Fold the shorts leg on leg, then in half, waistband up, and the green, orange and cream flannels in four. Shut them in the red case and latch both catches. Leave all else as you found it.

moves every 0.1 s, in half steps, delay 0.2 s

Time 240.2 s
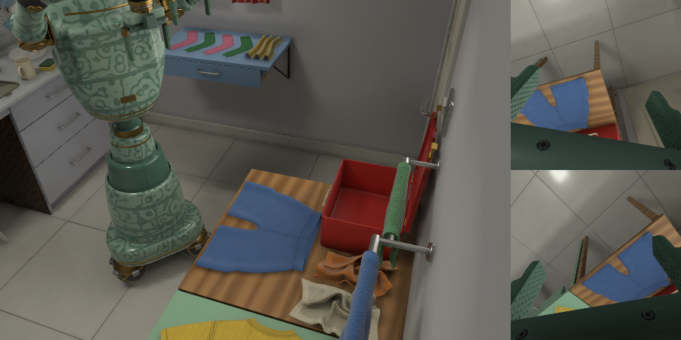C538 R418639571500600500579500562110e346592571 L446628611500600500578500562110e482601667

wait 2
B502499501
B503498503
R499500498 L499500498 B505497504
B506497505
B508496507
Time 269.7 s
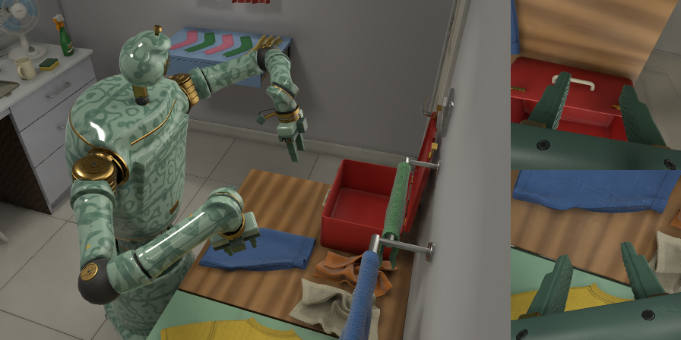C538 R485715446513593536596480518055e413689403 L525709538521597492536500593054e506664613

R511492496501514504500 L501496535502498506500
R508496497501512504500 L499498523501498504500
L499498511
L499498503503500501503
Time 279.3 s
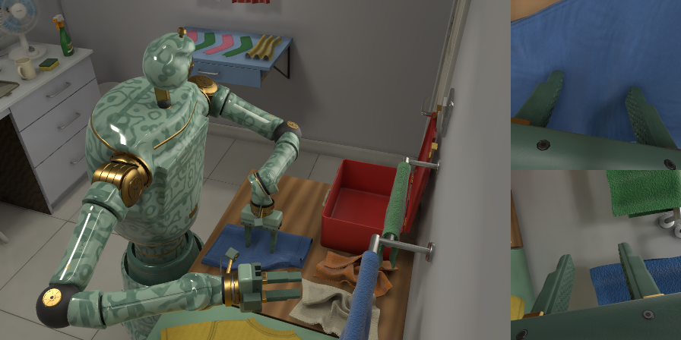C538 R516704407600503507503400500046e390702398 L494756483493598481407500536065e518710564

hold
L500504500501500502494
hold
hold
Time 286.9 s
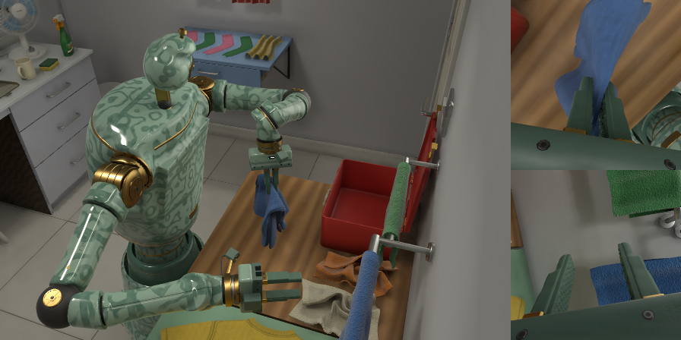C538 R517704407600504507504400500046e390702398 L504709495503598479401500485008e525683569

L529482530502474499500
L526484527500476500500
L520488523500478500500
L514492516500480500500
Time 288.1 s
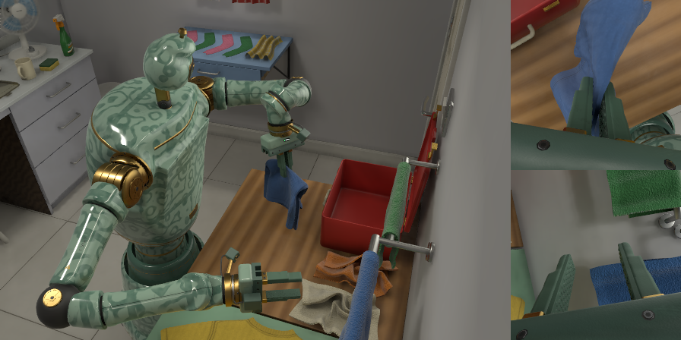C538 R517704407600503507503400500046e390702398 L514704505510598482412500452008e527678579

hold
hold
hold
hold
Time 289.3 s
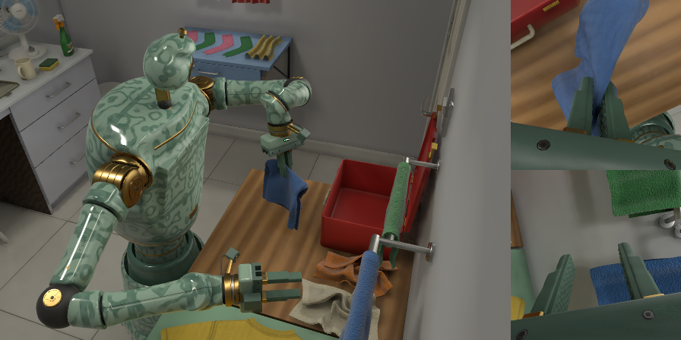C538 R517704407600504507504400500046e390702398 L514704505510598482412500452008e527678579

hold
hold
hold
hold
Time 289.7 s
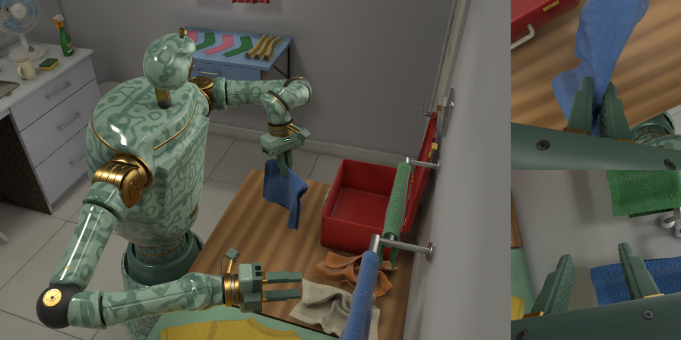C538 R517704407600504507504400500046e390702398 L514704505510598482412500452008e527678579

hold
hold
hold
hold
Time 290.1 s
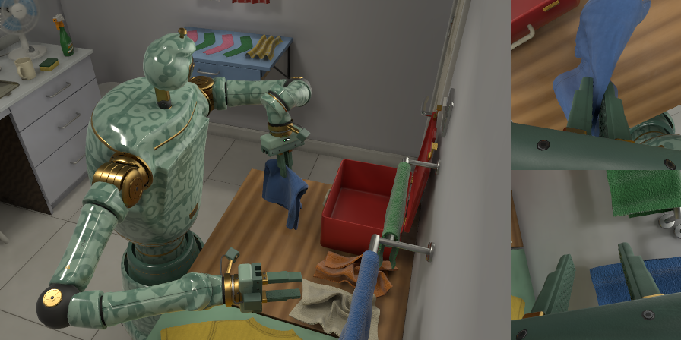C538 R517704407600504507504400500046e390702398 L514704505510598482412500452008e527678579

hold
hold
L503496509500494500500
L511496520500488500500
L522494535500484500500
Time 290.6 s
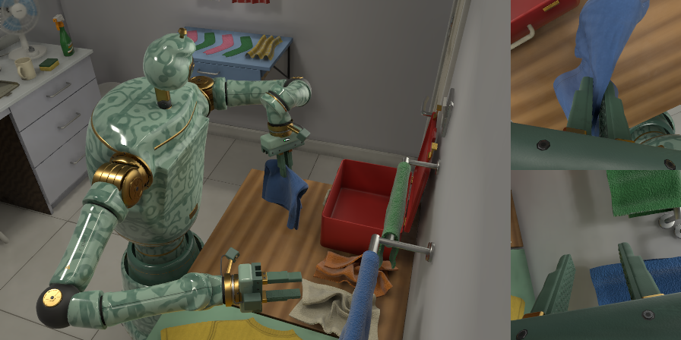C538 R517704407600504507504400500046e390702398 L514704505510598482412500452008e527678579

L530490547500482500500
L538488559500482500500
L544488570500480500500
L550488576500478500500
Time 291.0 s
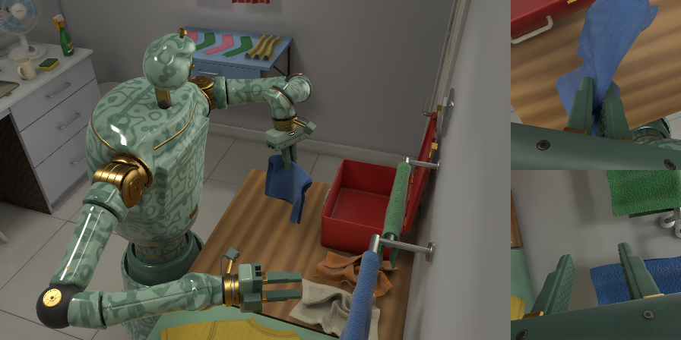C538 R517704407600503507503400500046e390702398 L519702512512598483418500442008e527678586

L553488577502478499500
L555490579502478499500
L555490577502478499500
L553492571502478499500
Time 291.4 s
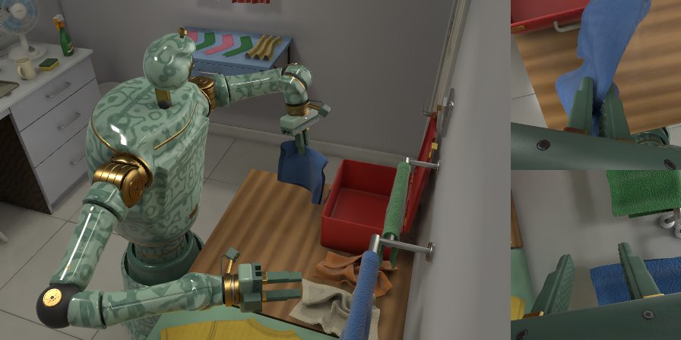C538 R517704407600503507503400500046e390702398 L530700528514598485428499430008e525677602

L551496565502478499500
L551498559501482497500
L552500556499486498500
L557502557500488500500
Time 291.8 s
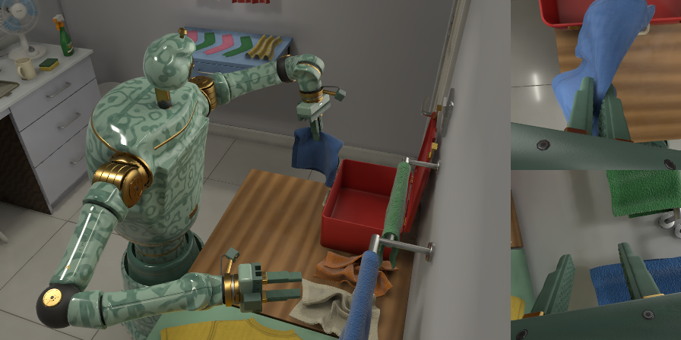C538 R517704407600503507503400500046e390702398 L542699544516598488441500419007e521675615

L559506558502488499500
L561508556502486499500
L561508551499486498500
L561510543499488498500
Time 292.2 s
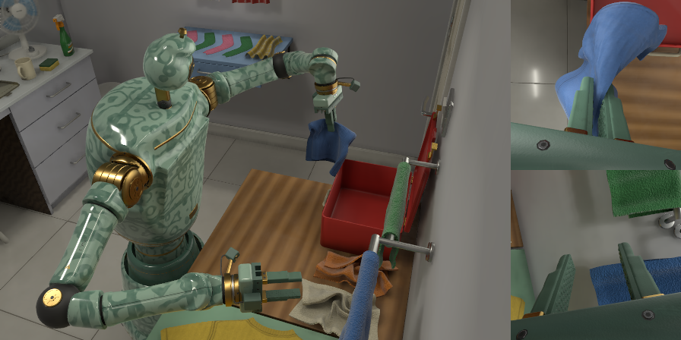C538 R517704407600504507504400500046e390702398 L555700556517598490449500414007e517675623

L558510536502488499500
L551510521502486499500
L544512506501486497500
L542514494505492496500
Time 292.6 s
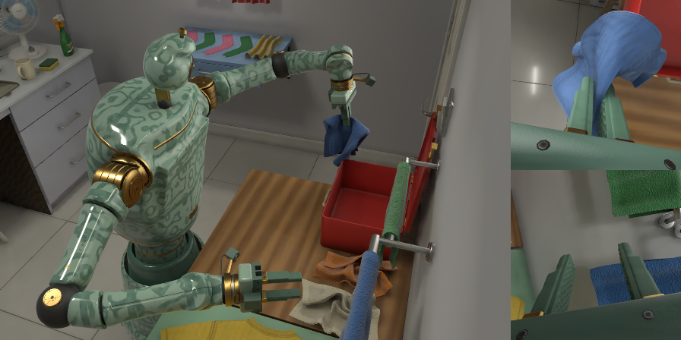C538 R517704407600504507504400500046e390702398 L569702566518598491458500409007e517676624

L544516486507498496500
L544518481507500496500
L544522481509500495500
L542524482509500495500
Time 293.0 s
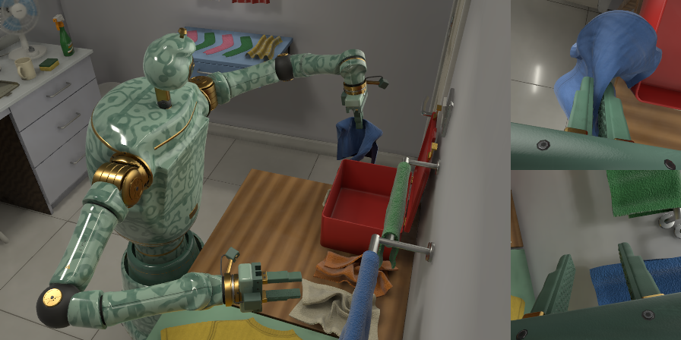C538 R517704407600504507504400500046e390702398 L579705566520598495464503407007e520676617

L539524483509500495500
L529522486509500495500
L520518489509500495500
L510514491509500495500e503494484
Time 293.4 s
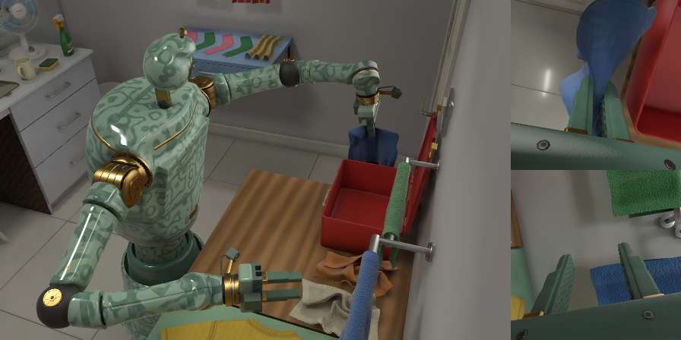C538 R517704407600504507504400500046e390702398 L589711562522597502464510407007e524677608

L499512485509500495500e501490489
L492510477509500495500e503490484
L489508468509500495500
L484506459511500496500
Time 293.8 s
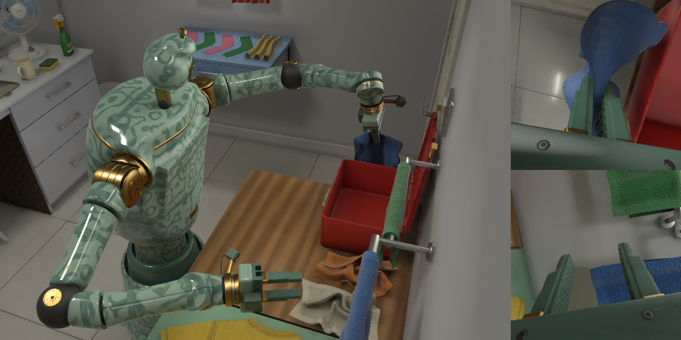C538 R517704407600504507504400500046e390702398 L591715559525596509464518408007e525676603

L483506455511500496500e506486462
L483508455509500495500e505488465
L481508456509500495500e505492463
L482510458509500497500e502490461
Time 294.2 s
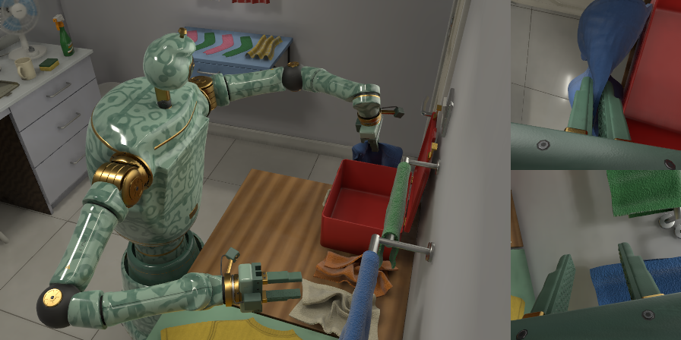C538 R517704407600504507504400500046e390702398 L589717551528594516465526410007e526674596

L484510459509500497500e501486458
L486512463508500497500e501498464
L485514467506500498500e501506470
L486518469506500498500e499508473
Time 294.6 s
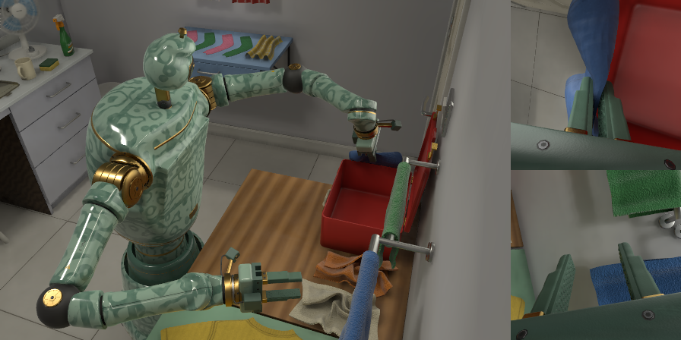C538 R517704407600504507504400500046e390702398 L585720541531592523466533412007e526672588

L486520469506500498500e498502469
L486522469504500499500e498496467
L488522470503500497500
L489524474505500496500
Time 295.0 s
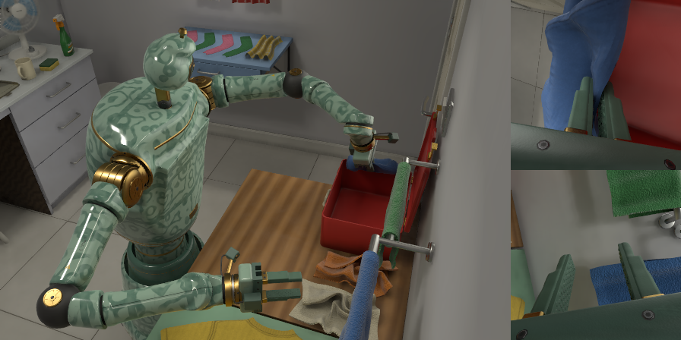C538 R517704407600504507504400500046e390702398 L582724534533590528467538414007e527673581

L491524480
L494512489502500499500
R498498501 L497502497
hold
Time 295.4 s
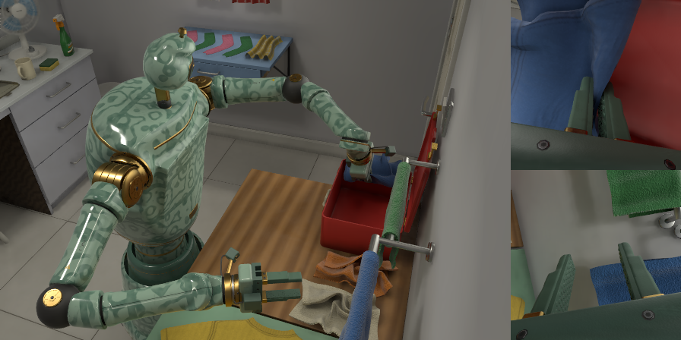C538 R517704407600504507504400500046e390702398 L580729528534589531467542415007e526674574

hold
hold
L496516493
L493532485
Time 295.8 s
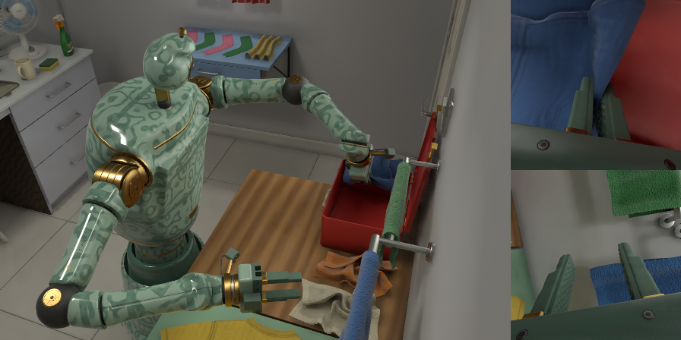C538 R517704407600504507504400500046e389702398 L580730527534589531468542415007e526674574

L492540484
L493538485
L494530489
L495520491
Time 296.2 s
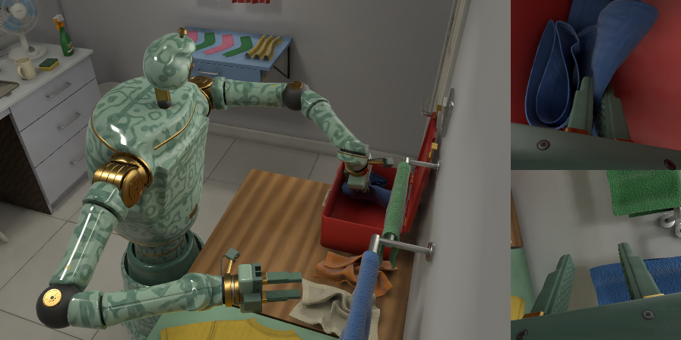C538 R517704407600504507504400500046e389702398 L579737524534589531468542415007e526678571

L497510497
hold
hold
hold
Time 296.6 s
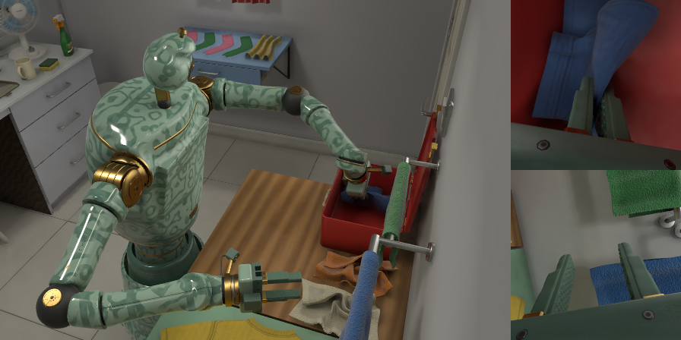C538 R517704407600504507504400500046e389702398 L578741523534589531468542415007e525681569

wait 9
L497502497502500499500
L496506493
L494514487502500499500
L492518484
L492520482504500499500
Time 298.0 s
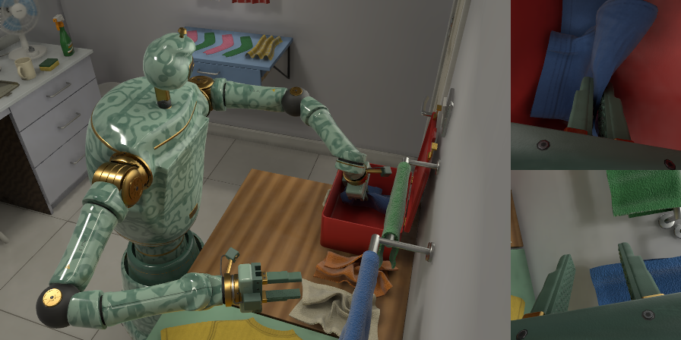C538 R517704407600504507504400500046e389702398 L578742522534589531468543416007e525682568

L491522478
L491522480501500497500
L492518484501500497500e492504477
L493514485e494498475
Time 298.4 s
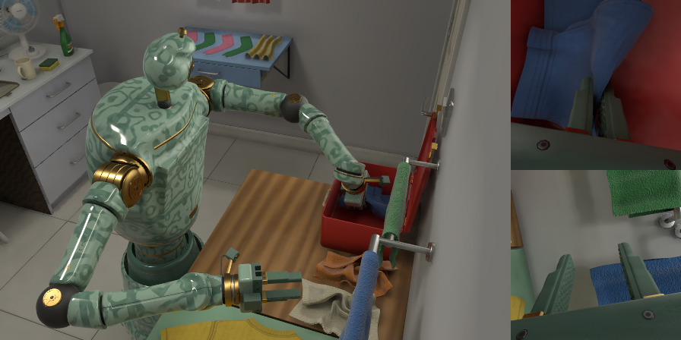C538 R517704407600504507504400500046e389702398 L576747518535588533468544416007e524685563

L493510485502500499500
L493508485502502499500
L494508489
L495506491502500499500
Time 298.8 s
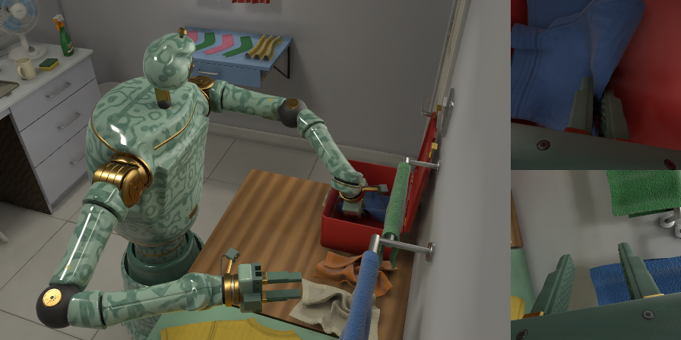C538 R517704407600504507504400500046e389702398 L575751514535587534468546417007e522686558

L496504493
hold
hold
hold
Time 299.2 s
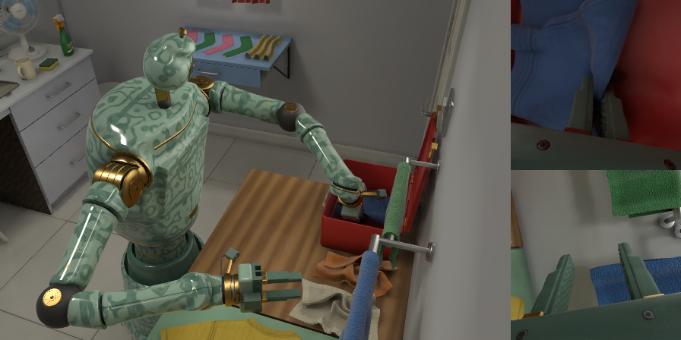C538 R517704407600504507504400500046e389702398 L574752512536586536468547418007e521687555

L499500496494500502510
L498498494489500504513
L496496493485500505500
L495494491483500506511
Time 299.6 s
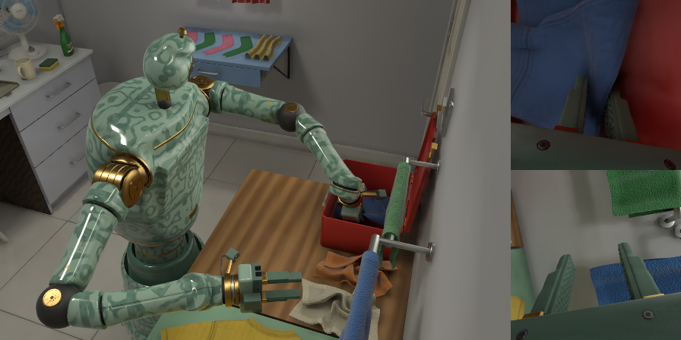C538 R517704407600504507504400500046e389702398 L574752511535588533468544417021e521687555

L494494487484500508500
L493496485484500508510
L493496485481500506500
L494494489481500506511
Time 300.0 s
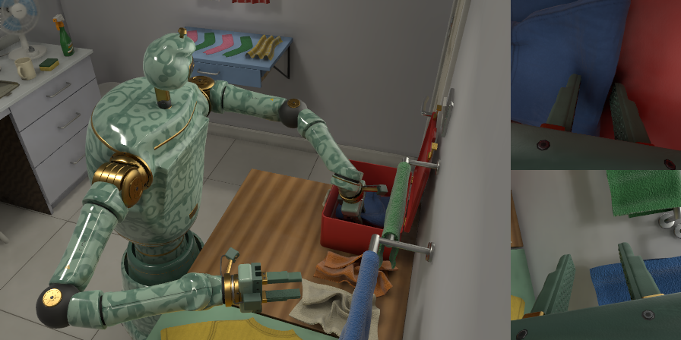C538 R517704407600503507503400500046e389702398 L572751509531593522466532412041e523687560

L497494492485500507500
L498496494489500506500
L499498496
hold
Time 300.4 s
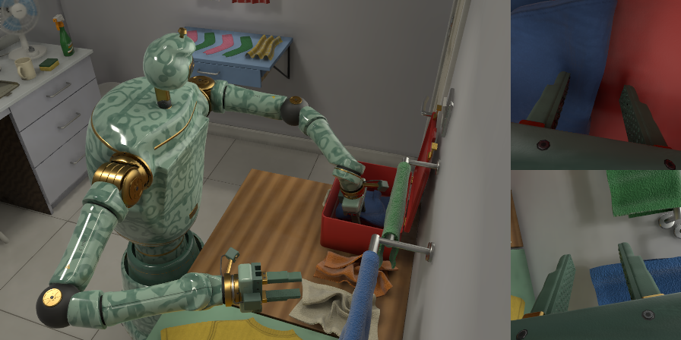C538 R517704407600504507504400500046e389702398 L572750506526596510464519409052e524688564

hold
hold
R500498500497502497500 L498490501
R503498501496502493500 L498478501
R507498502493502492500 L500462500
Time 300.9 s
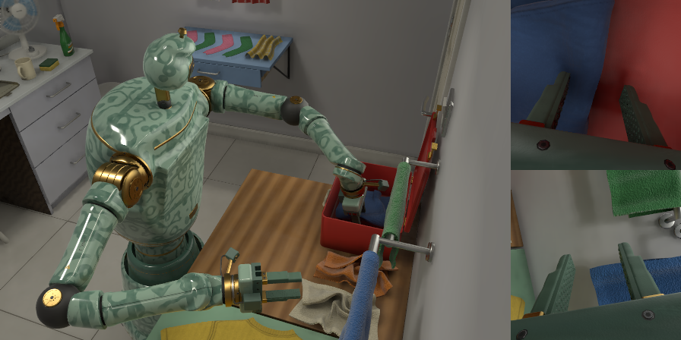C538 R517704407600504507504400500046e389702398 L572750506526596509464518408052e524688565

R509498501492502490500 L499450498
R509498501492502488500 L497446497
R509498501492504488500 L499446496497500499500
R511498503490504489500 L499446496489506493500
